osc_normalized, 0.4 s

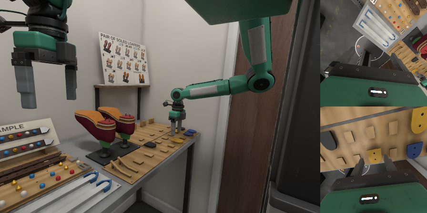R 351 -410 64, 0 0 -100, 1 -100 0, 60. L 340 193 301, 0 0 -100, 50 -86 0, 110. Base. Camera -37 343 353, 55 -82 -18, -83 -56 5

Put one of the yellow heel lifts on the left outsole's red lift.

[-0.002, -0.005, -0.011, 0.000, 0.000, 0.000, -0.09, 0.000, 0.000, 0.000, 0.000, 0.000, 0.000, -1.00, 0.000, 0.000, 0.000]
